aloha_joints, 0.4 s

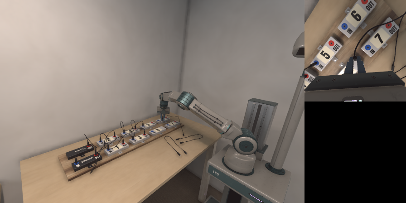R joints 62 60 -59 71 48 67 14, 31 -654 106, -10 -10 -99, -74 67 0, 11. Torso joints 515. Base. Camera 912 184 646, -63 -71 -30, -76 65 4
[1.080, 1.054, -1.023, 1.236, 0.840, 1.164, 0.244, 0.10, 0.515, 0.000, 0.000, 0.000]

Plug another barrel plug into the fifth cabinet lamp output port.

[1.048, 1.088, -0.999, 1.188, 0.843, 0.931, 0.107, 0.00, 0.515, 0.000, 0.000, 0.000]
